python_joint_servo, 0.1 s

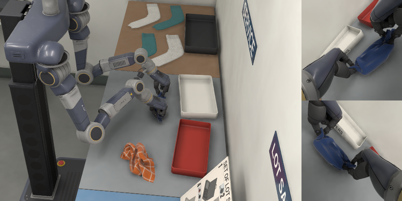R joints 16 31 -69 89 4 -69 41, 495 25 830, 5 0 -100, 96 29 5, 0, tips 16 38 123, 17 55 123, 6 45 63, -10 43 56, -22 42 51. L joints -15 9 19 99 7 -70 -17, 503 185 833, 4 0 -100, -98 20 -4, 0, tips 14 -36 125, 17 -51 125, 6 -45 63, -10 -43 56, -22 -42 51. Torso joints 604. Base. Camera 508 -1518 2175, -3 78 -63, 100 7 4
right.servo_j([0.275, 0.549, -1.199, 1.547, 0.067, -1.203, 0.707])
right.gripper.move(0.000)
right.move_thumb(0.016, 0.038, 0.123)
right.move_index(0.017, 0.055, 0.123)
right.move_middle(0.006, 0.045, 0.063)
right.move_ring(-0.010, 0.043, 0.056)
right.move_little(-0.022, 0.042, 0.051)
left.servo_j([-0.261, 0.160, 0.336, 1.733, 0.130, -1.223, -0.296])
left.gripper.move(0.000)
left.move_thumb(0.014, -0.036, 0.125)
left.move_index(0.017, -0.051, 0.125)
left.move_middle(0.006, -0.045, 0.063)
left.move_ring(-0.010, -0.043, 0.056)
left.move_little(-0.022, -0.042, 0.051)
torso.move(0.604)
base.move(0.000, 0.000, 0.000)

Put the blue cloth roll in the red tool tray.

right.servo_j([0.267, 0.562, -1.183, 1.589, 0.062, -1.254, 0.719])
right.move_thumb(0.017, 0.049, 0.119)
right.move_index(0.019, 0.046, 0.120)
right.move_middle(0.006, 0.044, 0.063)
right.move_little(-0.021, 0.041, 0.051)
left.servo_j([-0.246, 0.168, 0.338, 1.774, 0.159, -1.258, -0.345])
left.move_thumb(0.017, -0.056, 0.118)
left.move_index(0.021, -0.031, 0.116)
left.move_middle(0.006, -0.045, 0.062)
left.move_little(-0.021, -0.042, 0.051)
